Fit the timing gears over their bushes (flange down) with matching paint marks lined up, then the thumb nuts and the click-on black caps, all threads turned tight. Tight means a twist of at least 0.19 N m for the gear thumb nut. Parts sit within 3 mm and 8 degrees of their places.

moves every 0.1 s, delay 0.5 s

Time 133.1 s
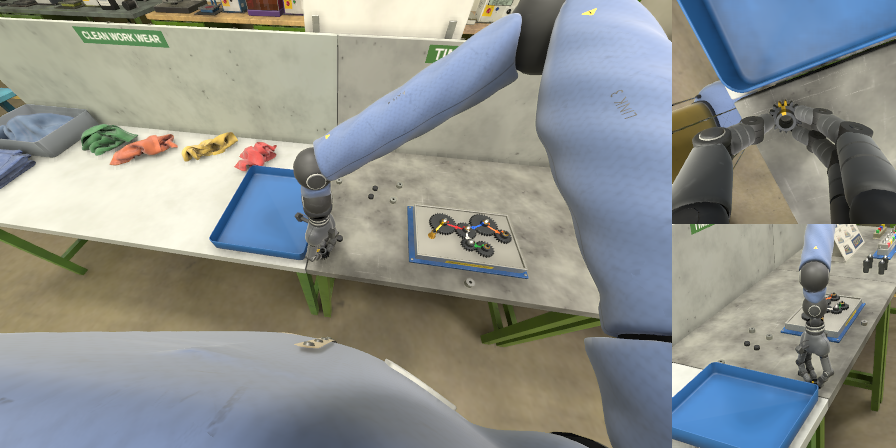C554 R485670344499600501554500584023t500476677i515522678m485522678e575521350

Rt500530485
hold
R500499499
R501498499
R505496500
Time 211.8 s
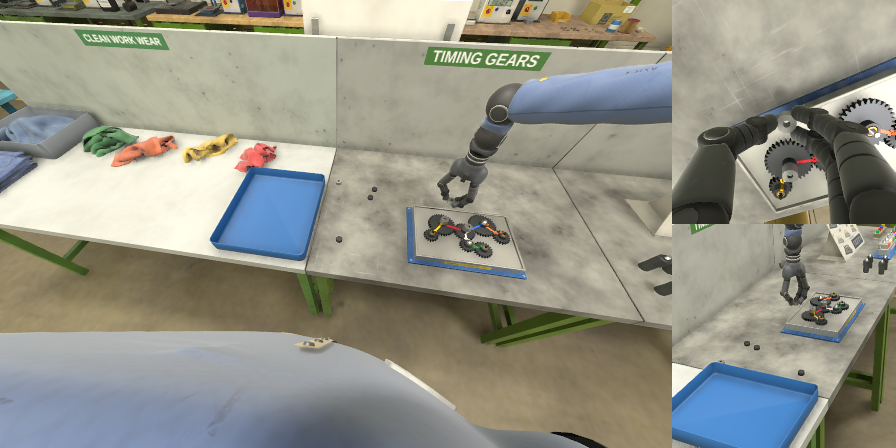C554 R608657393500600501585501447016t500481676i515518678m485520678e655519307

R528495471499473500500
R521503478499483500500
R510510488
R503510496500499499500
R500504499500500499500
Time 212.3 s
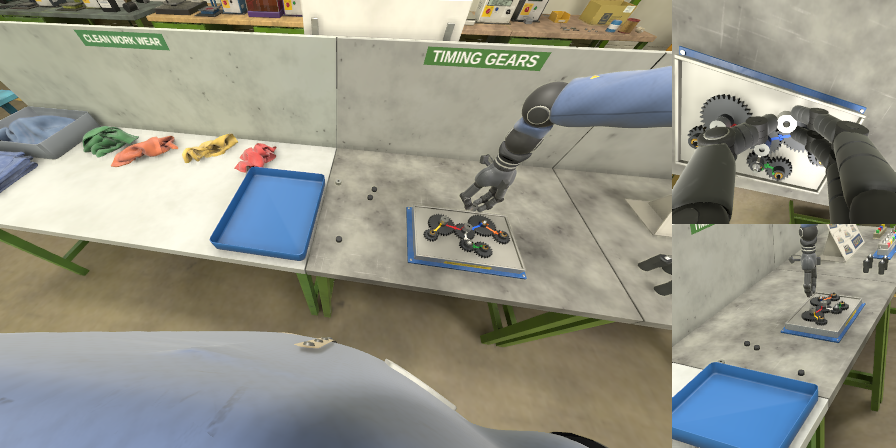C554 R622651380501600501599499516016t500481676i515518678m485520678e664512293

hold
hold
R499499500
R499499500
hold
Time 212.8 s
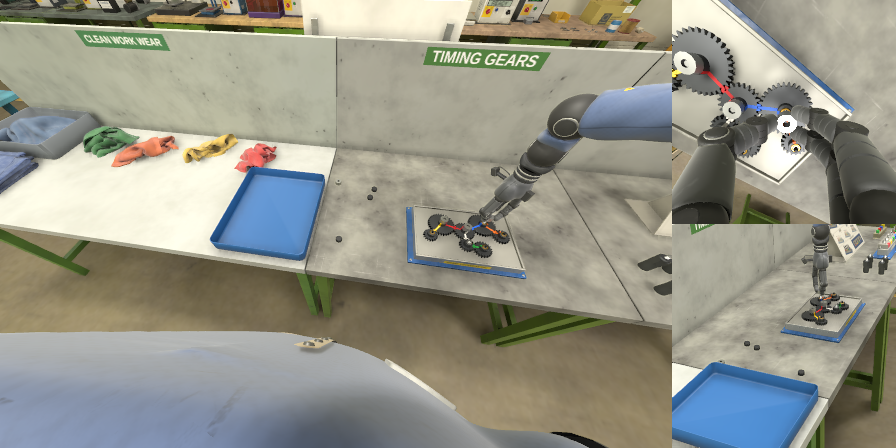C554 R632654371501600501591499542016t500481676i515518678m485520678e669512284

hold
hold
hold
R498497500
hold
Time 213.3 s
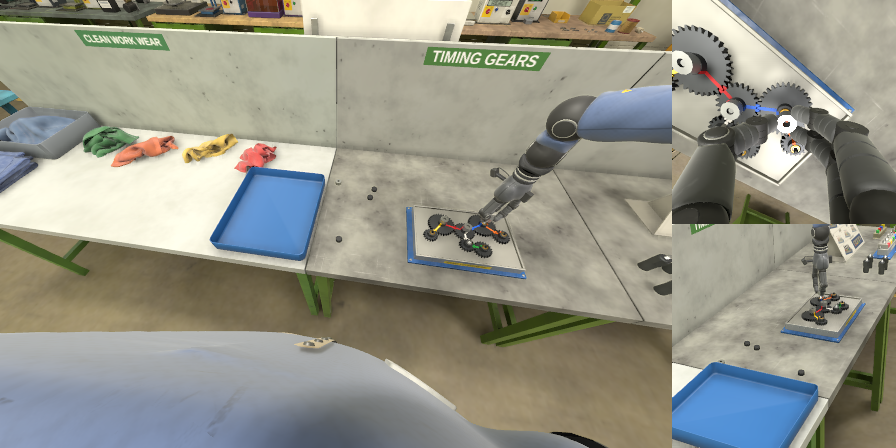C554 R632654371501600501591499542016t500481676i515518678m485520678e669512284

R498498500
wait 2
R498502499501501500500t500516493i500486495m500485494
R498505499501502499500t500526487i500479491m500478490
R499506499t500529486i500477490m500475489
R499506500t500529486i500477490
R499505499
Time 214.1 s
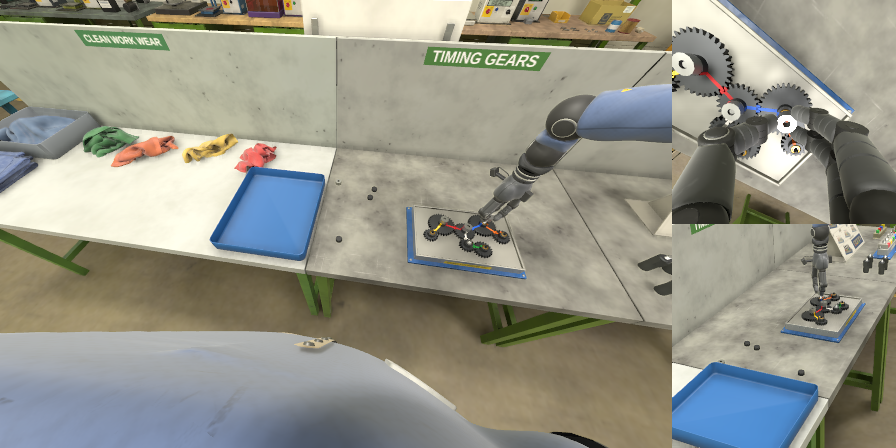C554 R631654371501600501591498542016t500481676i515518678m485520678e669512284

R498502499500502500500
R498500500500513500500i500477490e507518497
R499499500500526500500
R499499501500537500500
R499499501500545500500
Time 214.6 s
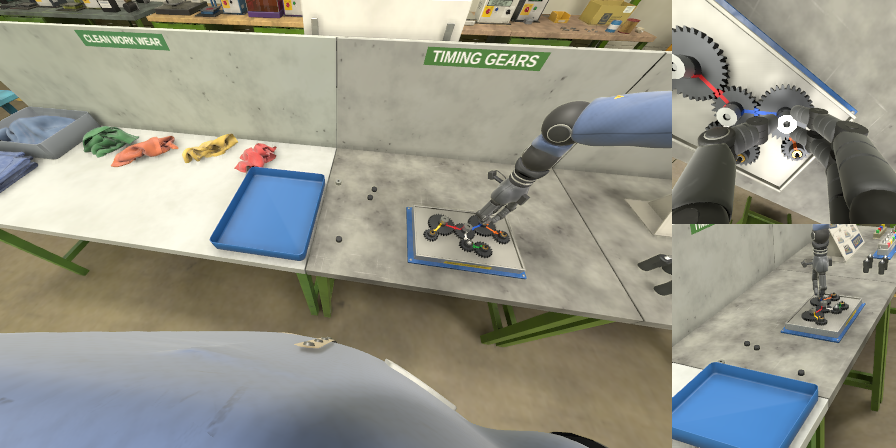C554 R631658371502600501591498540014t500482676i515518678m485519677e669514285

R499499501500549500500
R500499501500549500500
R500499501500549500500
R500499501500549499500e502513501
R500499500500548499500
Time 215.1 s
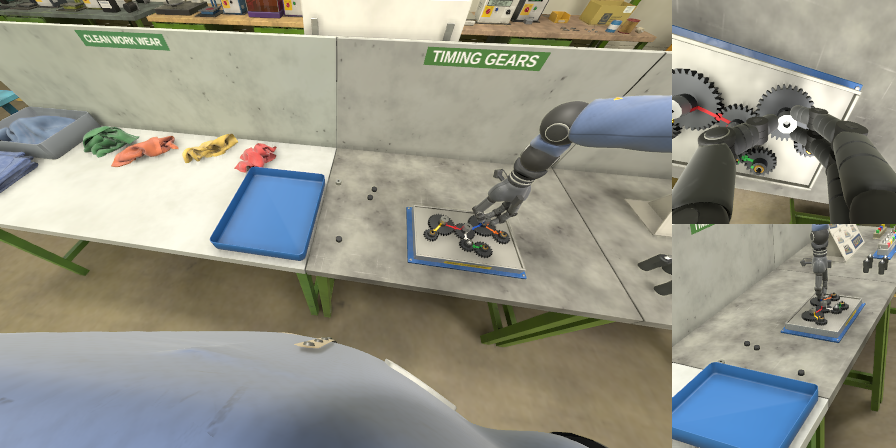C554 R631658371502600500600498497014t500482676i515518677m485519677e672520284

R500499500500545500500e501506500
R501499500501543500500
R500499499501545500500e503510497
R501499499500548500500
R500499499500548500500
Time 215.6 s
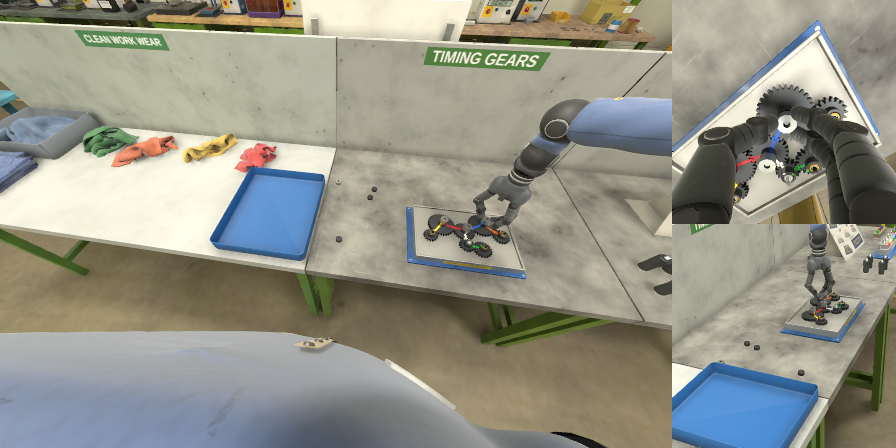C554 R632658372501600499557498418014t500482676i515518677m485519677e674528283

R500499499500549500500e505512494
R500499498500549500500
R500499498500547500500
R499499498500547500500e505512493
R499499498500547500500
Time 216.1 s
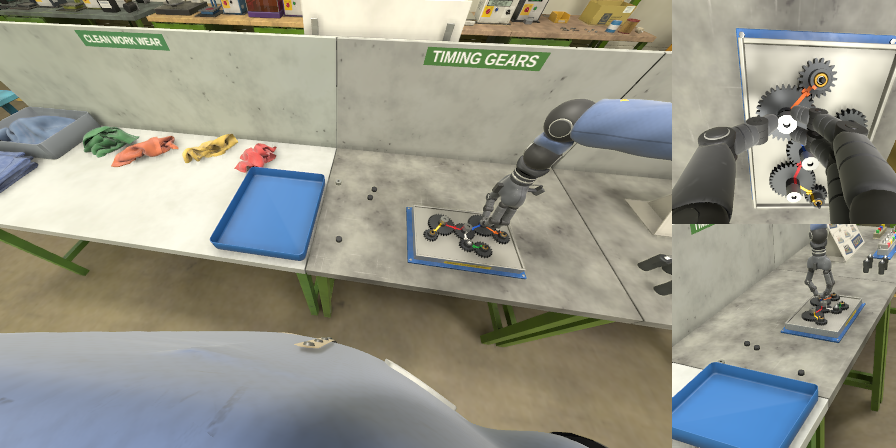C554 R633658372499600499473499404014t500482676i515518677m485519677e676532281

R499499498500546500500
R498499498500547500500e504510494
R498499498500547500500
R498499498500546500500
R498499498500547500500e501509498
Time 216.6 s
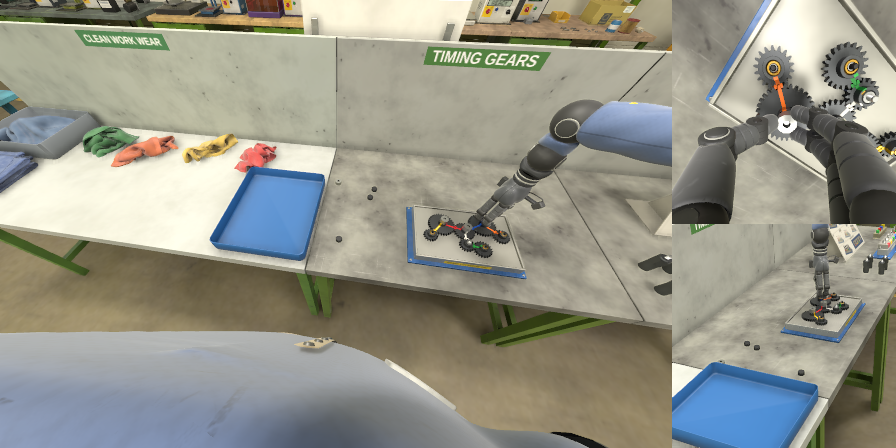C554 R633658371498600500407498463014t500482676i515518677m485519677e678537278

R497499498500547500500
R497499499500547500500
R497499499500546500500e501508499
R497499499500546500500
R497499500500547500500
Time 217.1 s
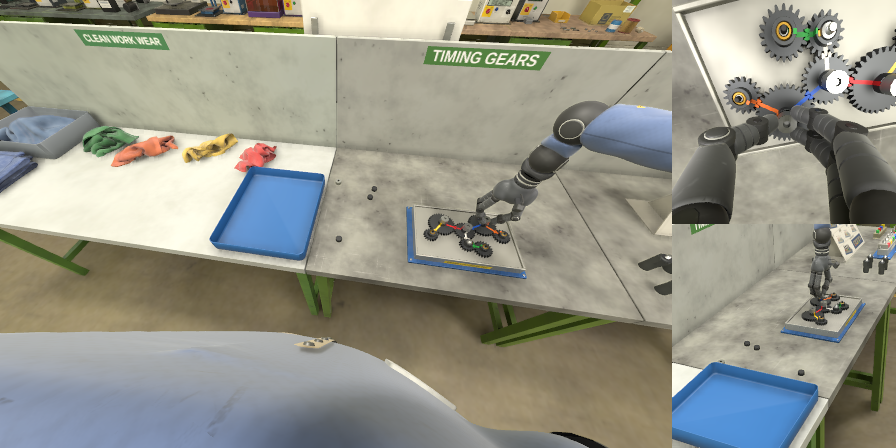C554 R633658370498600502413497549014t500482676i515518677m485519677e680543275

R497499500500547500500
R497499500500547500500
R497499500500544500500
R497499500500537500500
R498498500500526499500
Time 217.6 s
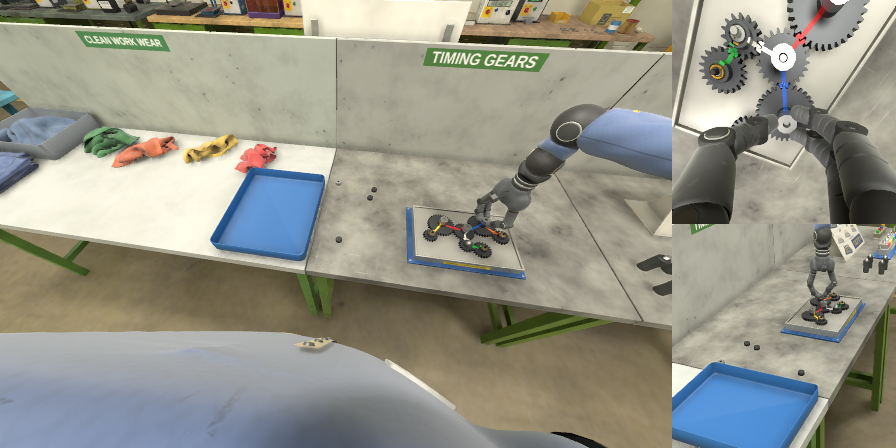C554 R632659370500600503484497599014t500482676i515517677m485519677e681547274

R498498500500512499500
R499499500500503500500
hold
hold
Rt500516493i500487495m500486495
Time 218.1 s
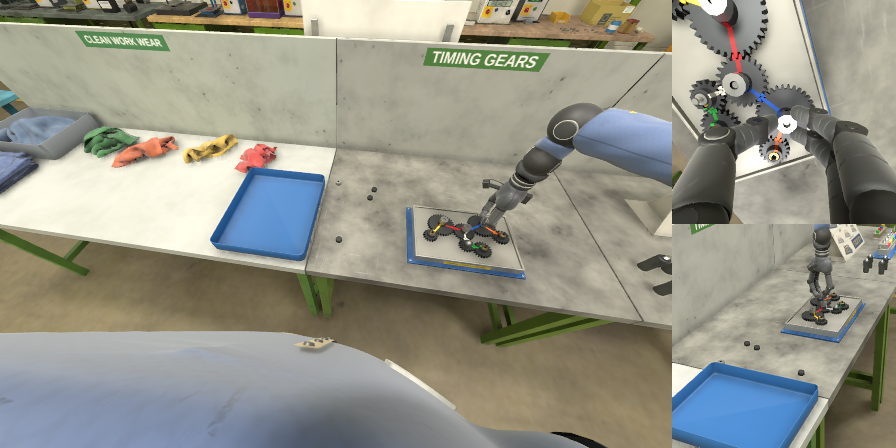C554 R632659370501600503559497581014t500482676i515518677m485519677e680553275

R499498499t500501500i500499500m500498500e500496501
Rt500499500i500501500m500501500e500492502
Rt500498500i500502500m500502500
Rt500497499i500503499m500503499
Rt500495500i500505500m500504500
Ri500505500m500505500
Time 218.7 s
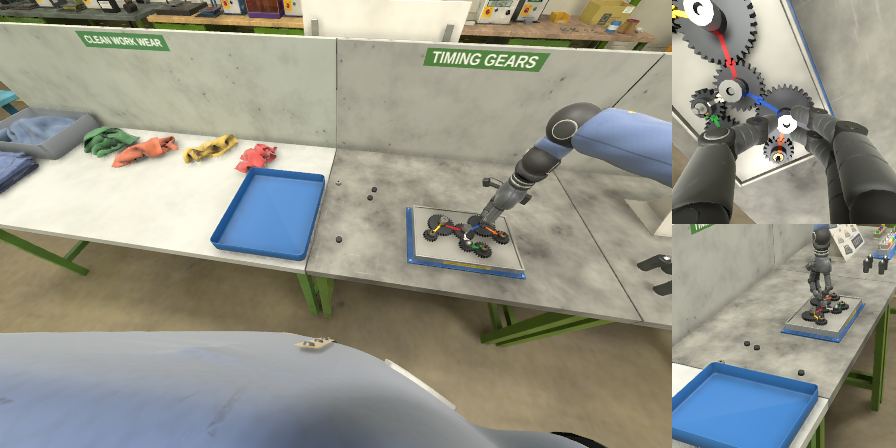C554 R632659370502600503564497577014t500482676i515518677m485519678e680553275

Rm500503500
R499498500500496500500m500501500e500497501
R500498500499489501500t500499500
R501497500498478501500
R501498499499465501500e497475504
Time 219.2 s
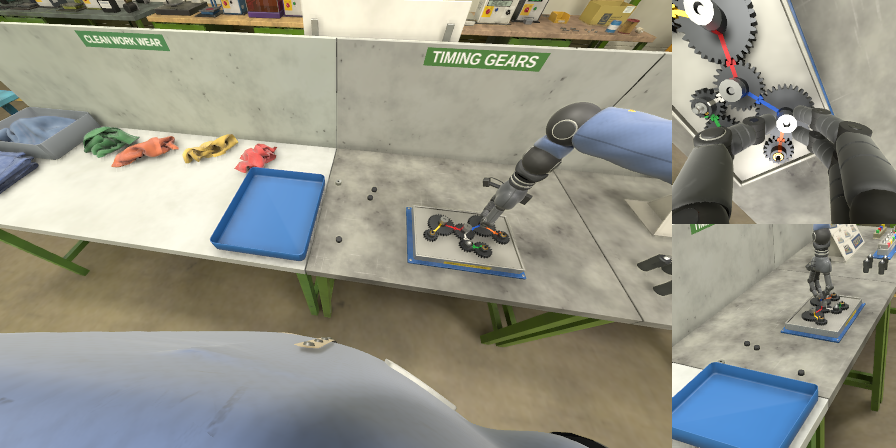C554 R632659370502600503564497577023t500477676i515522677m485523678e680551275

R500498499500456500500
R499497500500452500500
R499500499500452500500e498495502
R501498500500453500500
R500498499500452500500
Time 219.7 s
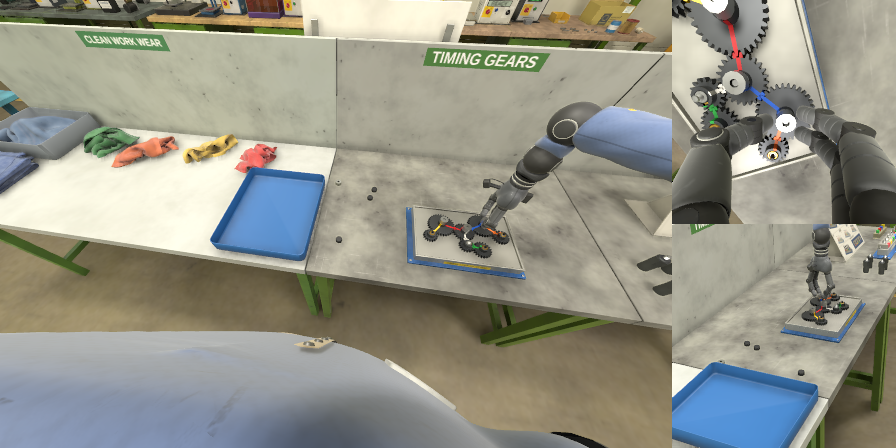C554 R632659370500600501549499587029t500474676i515525678m485526678e680549276

R499497500500453500500e497491504
R499499500500452499500
R500498501500452499500
R499499500500453500500e497492504
R499498501500453500500
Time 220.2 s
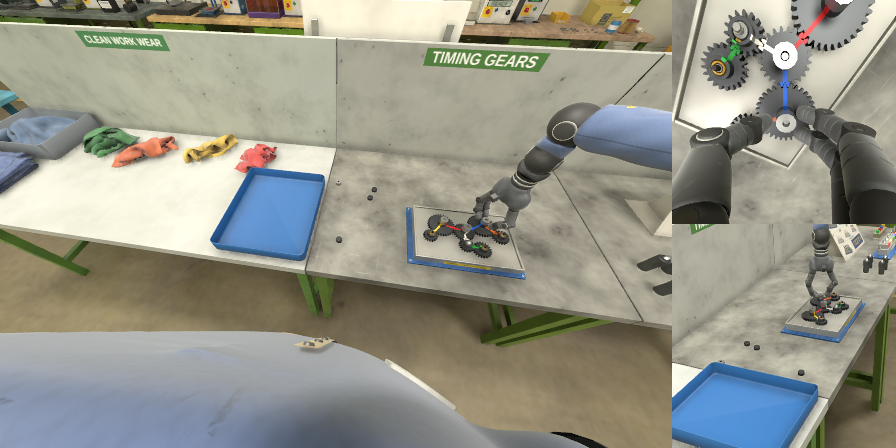C554 R633659370500600501463499593029t500474676i515525678m485525678e679540277

R499498501500453500500
R498499500500452500500e496493505
R498499500500454500500
R498497501500456500500e499500502
R498498500500457500500
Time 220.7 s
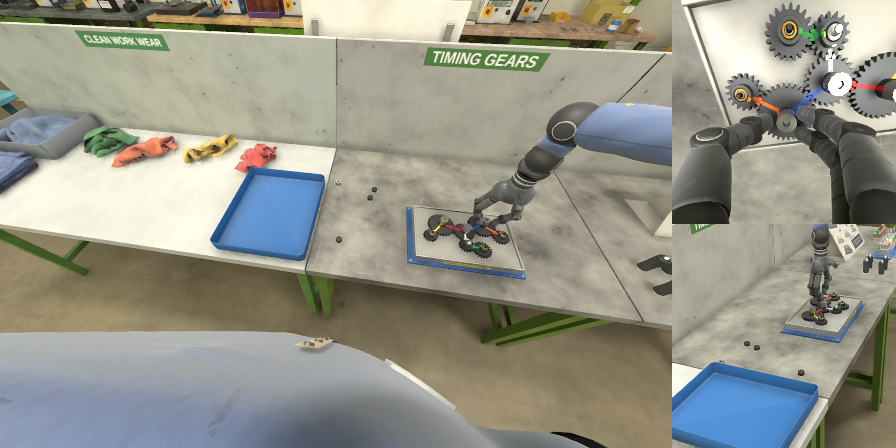C554 R633659371500600501404500528029t500474676i515525678m485525678e677534279

R498499500500456500500e497495504
R498499500501454500500
R498498500501453500500e496488503
R498498499500452499500
R497498499500452499500
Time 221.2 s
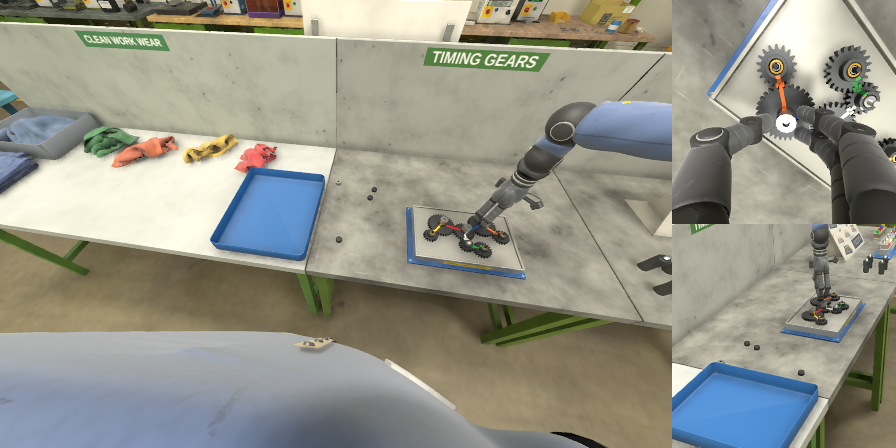C554 R633659372500600501418500443029t500474676i515525678m485525678e676530280

R497498499500453500500
R498498499500453500500e495491505
R499498499500453500500
R498498499500452500500e494488505
R498499498500452500500
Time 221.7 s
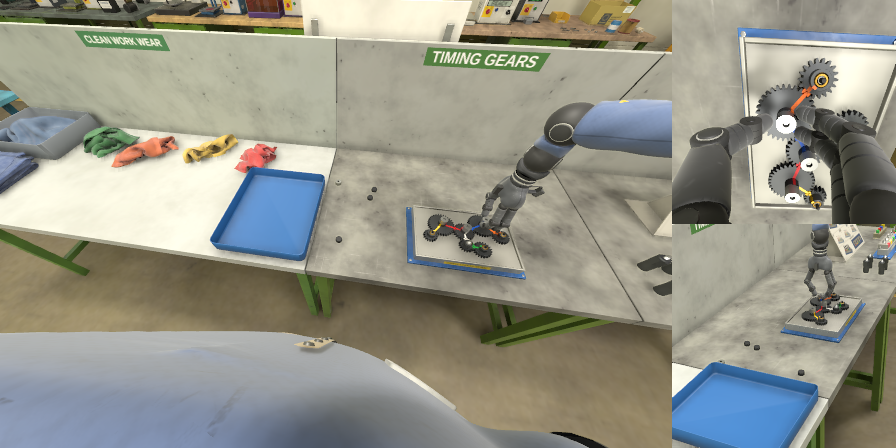C554 R632659372500600501492501400029t500474676i515525678m485525678e674524282

R499498498500453500500
R499498498500452500500e494487504
R499498499500451500500
R498498499500453500500e496495504
R498498499500461500500e505511497
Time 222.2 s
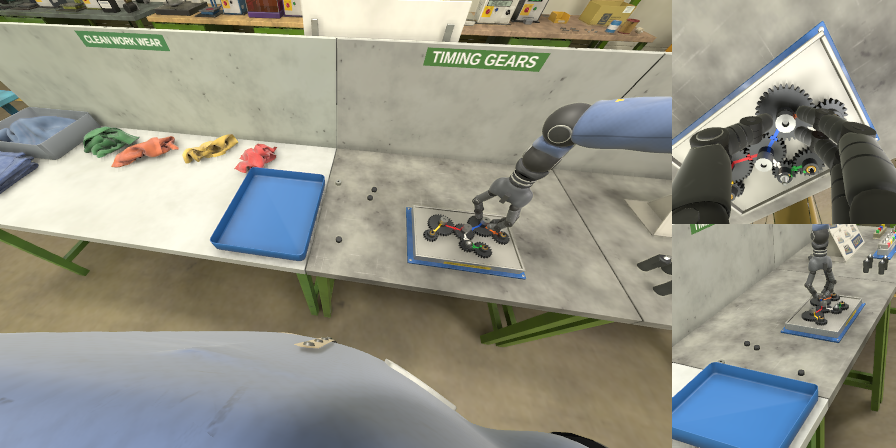C554 R632659371500600501574501433029t500474676i515525678m485525678e671518284

R499498498500472500500e507515496
R500499498500486500500
hold
hold
Rt500502500i500498500m500498500
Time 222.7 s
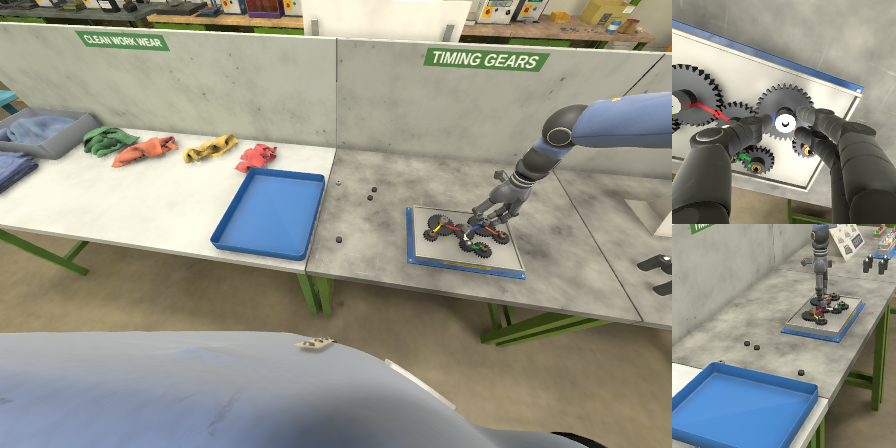C554 R632659371500600501598500518029t500474676i515525678m485525678e668511286

Rt500504500i500496500m500496500
Rt500504500m500496500
Rt500504500i500496500m500496500
Rt500504500i500496500m500496500
Rt500499500i500496500m500496500
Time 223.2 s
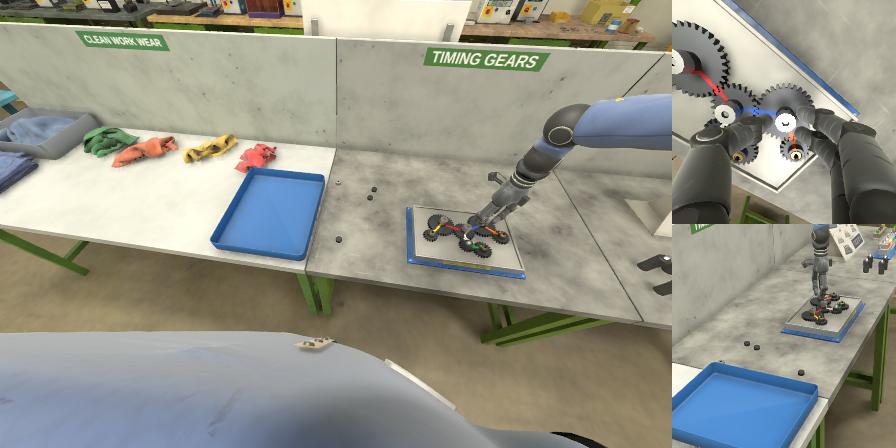C554 R632659371500600501590500543029t500474676i515525678m485525678e669514285

Ri500501500m500496500
Rt500504499i500498499m500498499
Rt500517494i500488496m500490496
Rt500524490i500483493m500484493
Rt500521491
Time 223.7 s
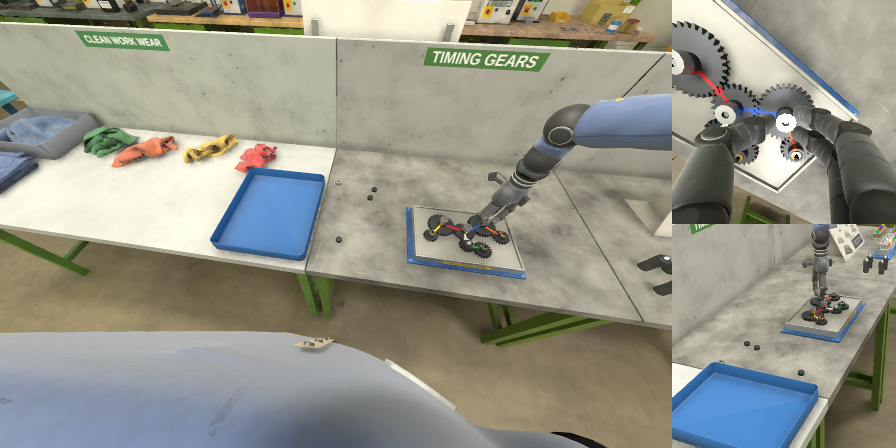C554 R632659371500600501591500542019t500479677i515521678m485520678e670514285

R499499500500510500500t500521491i500484494m500484494e505512498
R499499500500524500500e511524493
R499498500500536500500t500522490i500483494m500483494
R499498501500544500500t500525488i500480492m500481492
R499499501500548499500t500528486i500478491m500479491
R499498501500549499500t500529485i500477490m500478490
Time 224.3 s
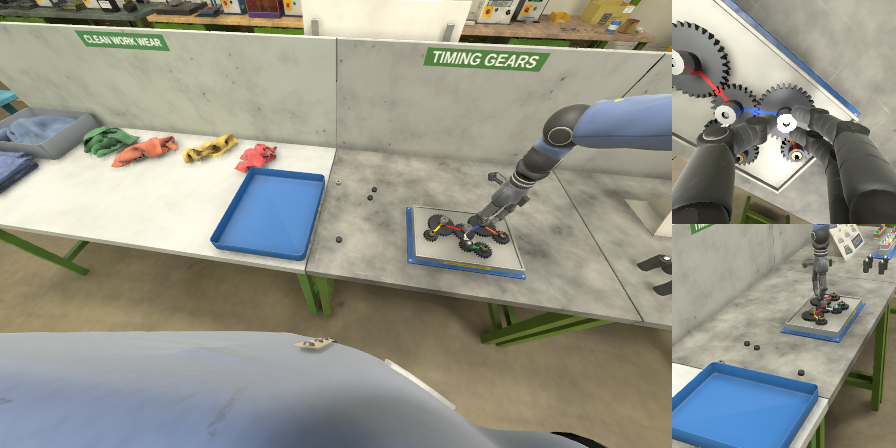C554 R632659371500600501591500541015t500481676i515519677m485518677e670514285

R500498501500549500500
R500498500501549500500e503512498
R500498500501549500500
R500498500500546500500
R501498500500544500500e501505500
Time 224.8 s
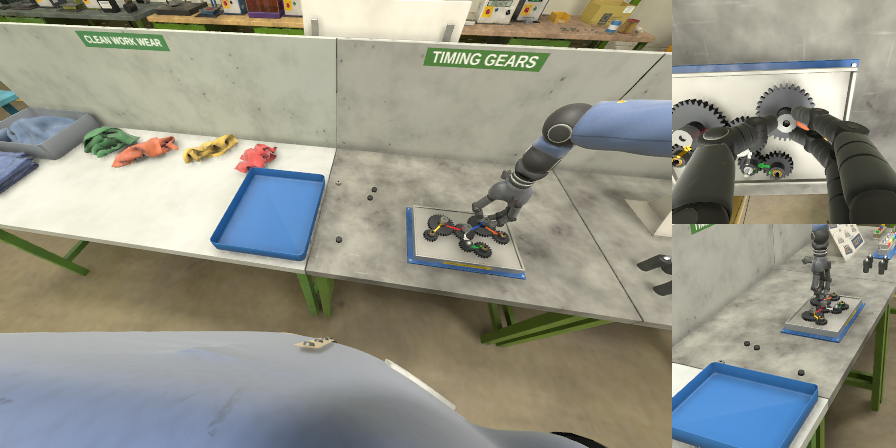C554 R632659371500600501594500466014t500481676i515518677m485517677e674524282

R500499500500545500500
R500498499500546500500e501508500
R501498499500546500500
R500498499500547500500
R500498498500547499500e503511497
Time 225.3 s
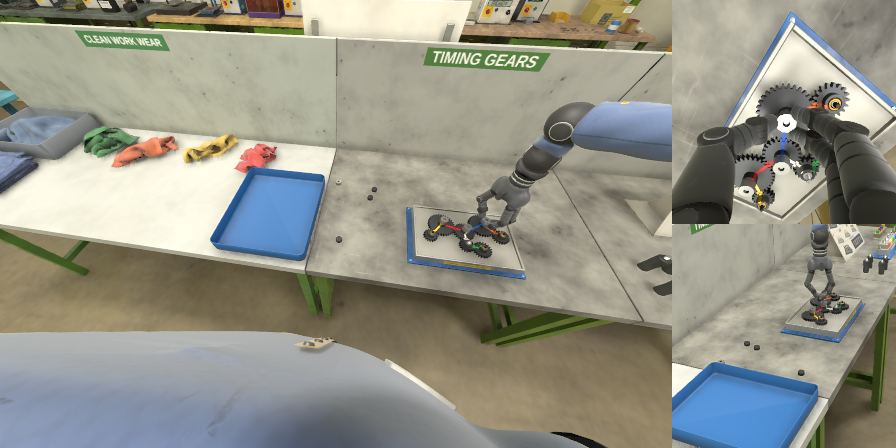C554 R632659372500600501530501405014t500481676i515518677m485517677e676531281

R500498498500547499500
R500498498500547500500e502510498
R500498498500547500500
R499498498500547500500
R499498498500547500500e501510499
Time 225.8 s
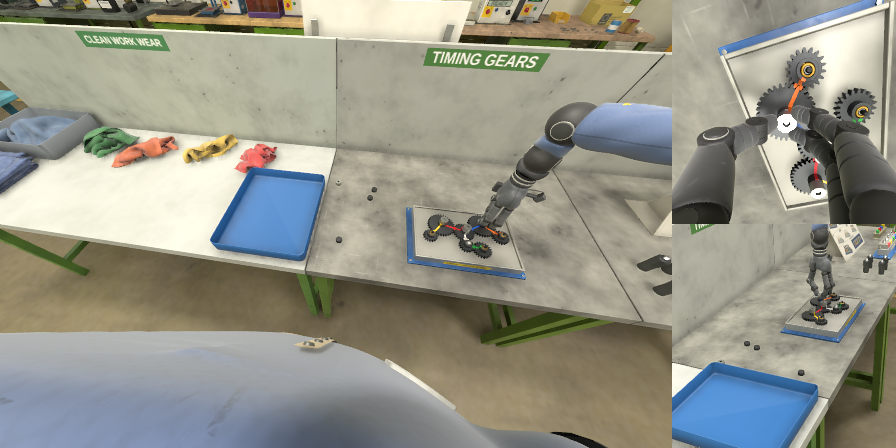C554 R633659372500600501445501416014t500481676i515518677m485517677e677535279

R499498498500547500500
R498498498500547499500
R498498498500546499500e502509498
R498498498500546500500
R498498499500547500500
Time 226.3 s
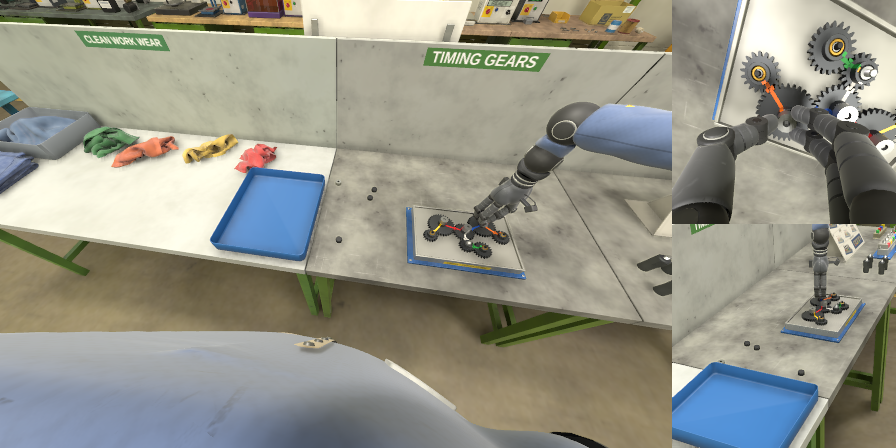C554 R633659371500600501400500491014t500481676i515518677m485517677e678540278

R498498499500547500500e501508499
R498498499500547500500
R497498499500547500500
R498498500500547500500
R498498500500547500500
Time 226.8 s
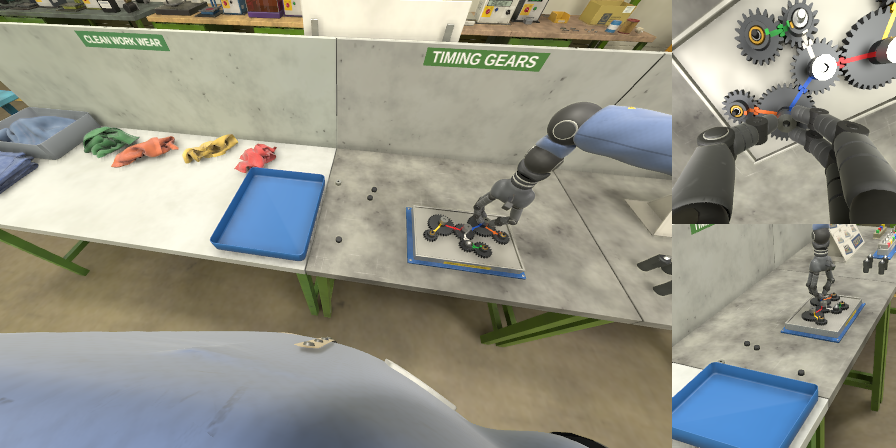C554 R633659370500600501431499572014t500481676i515518677m485517677e679544276

R498498500500546500500
R498498500500540500500
R498498500500532500500
R499498500500518500500
Re495459509
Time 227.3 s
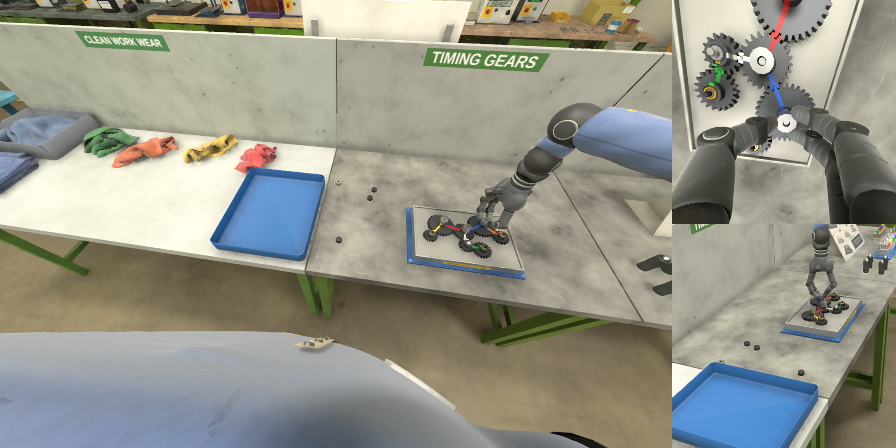C554 R632660370500600501514499599014t500481676i515518677m485517677e680550276

Re495459509
Re495458509
hold
hold
Rt500522490i500483493m500484494
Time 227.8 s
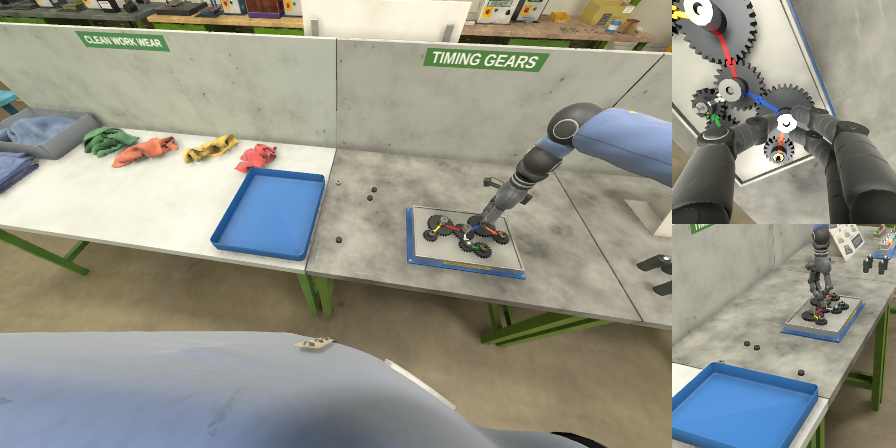C554 R632660370499600501565500576014t500481676i515518677m485517677e680554275

Rt500508497i500494498m500494498e500497502
Rt500499500i500501500m500501500
Rt500498500i500502500m500502500
Rt500498500i500503500m500503500e500497502
Rt500498500i500503500m500503500
Ri500503500m500503500
Rt500499499
Rt500498500m500502500
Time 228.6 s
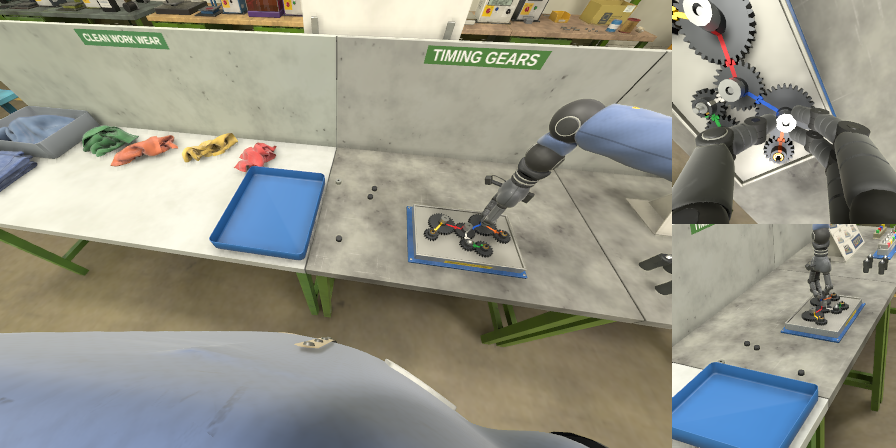C554 R632658370500600501565500576018t500479676i515520677m485518677e680551275

Ri500501500m500502500
R498498499500499499500t500498501m500502501
R499498499500492499500i500501501e499488503
R499498499500483500500e499477503
R500497500500470500500e499480502
R500499499500458500500
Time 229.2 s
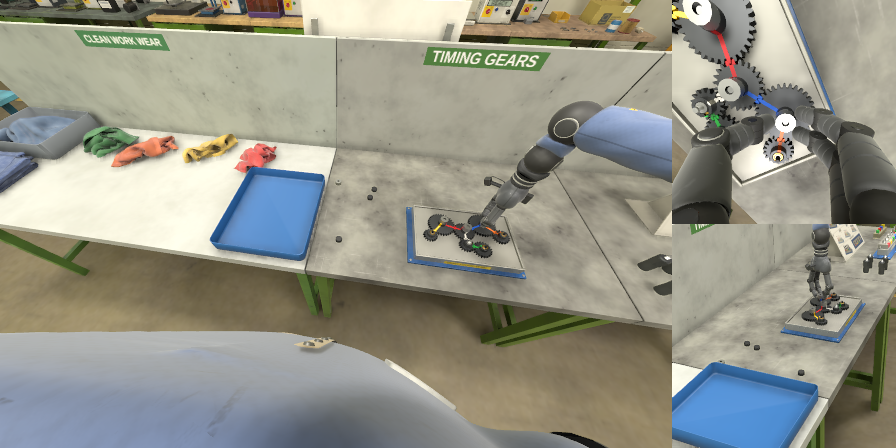C554 R632659370499600501565500576025t500475676i515523677m485523677e680551276

R500499499500453500500e499494501
R500497500500453500500
R499498499500453500500e499492501
R500498500500452500500
R500498500500452500500
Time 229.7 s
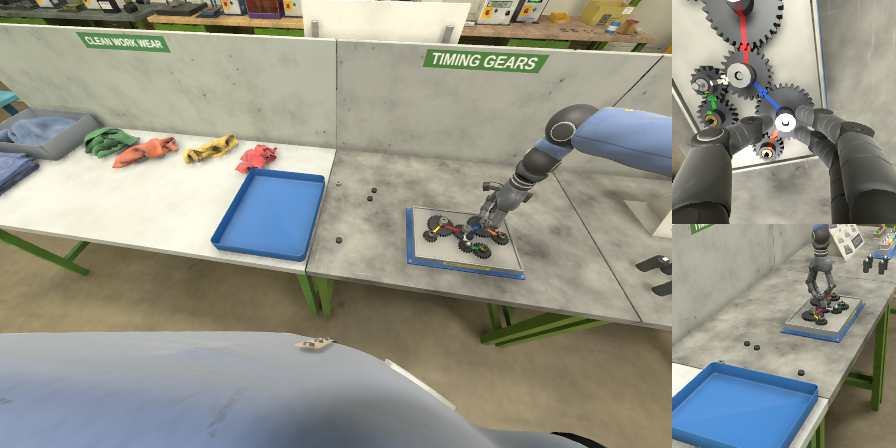C554 R633660370500600501534499594028t500474677i515525678m485525678e679544277

R499499500500453500500e498492503
R500499500500453499500
R499498501500452499500
R498499500500452500500e497492504
R499497501500453500500
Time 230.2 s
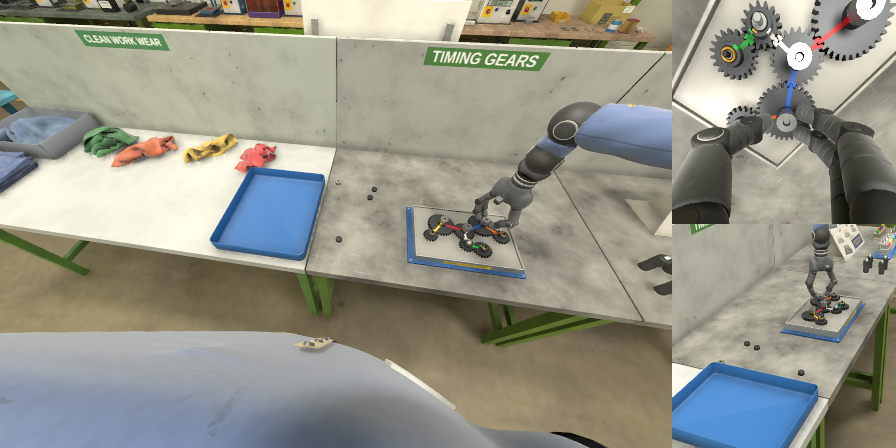C554 R633659371500600501446499584028t500474677i515525678m485525678e678539277

R499497500500453500500
R498499500500453500500
R499499500500455500500
R498498501500457500500
R498498500500457500500
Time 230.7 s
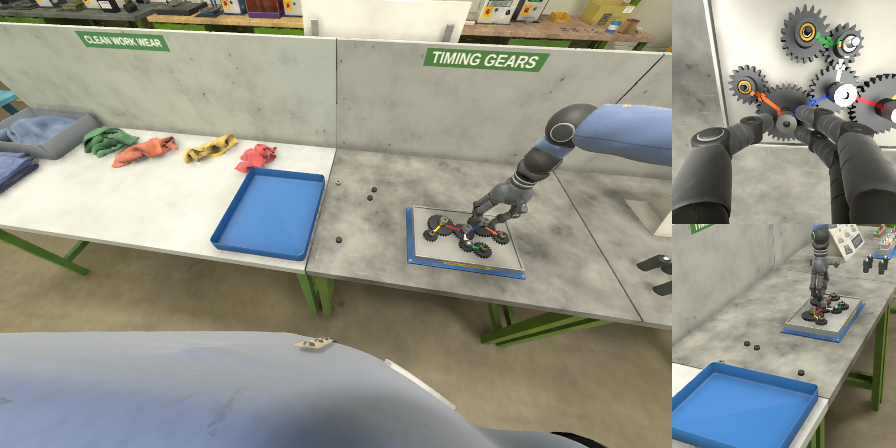C554 R633660371500600501400500509028t500474677i515525678m485525678e677534279

R498498500500455500500
R497498500501453500500e496490504
R497499500501452500500
R498498499500452499500
R498498499500452499500e495490505
